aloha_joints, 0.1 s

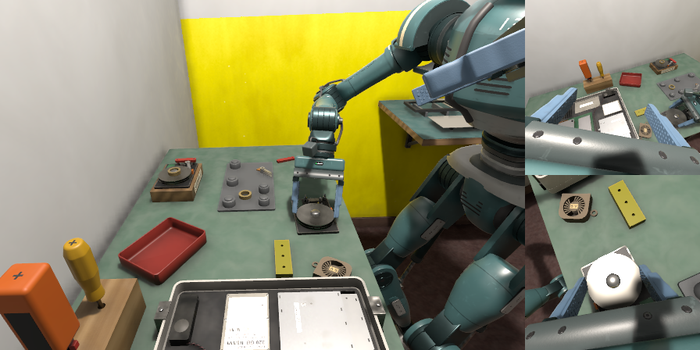R joints 44 33 -65 111 -128 69 3, 423 -22 32, 22 45 -86, 90 -44 0, 83. L joints 16 85 14 136 -98 58 6, 432 269 381, 81 -36 -46, -54 -78 -33, 110. Torso joints 388. Base. Camera 657 532 461, -17 -86 -49, -98 22 -3
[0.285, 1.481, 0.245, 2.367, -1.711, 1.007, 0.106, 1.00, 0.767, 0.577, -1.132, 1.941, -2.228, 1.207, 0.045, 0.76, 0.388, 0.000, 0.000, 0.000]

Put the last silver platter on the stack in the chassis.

[0.285, 1.481, 0.245, 2.367, -1.711, 1.007, 0.106, 1.00, 0.767, 0.577, -1.132, 1.941, -2.228, 1.207, 0.045, 0.85, 0.388, 0.000, 0.000, 0.000]
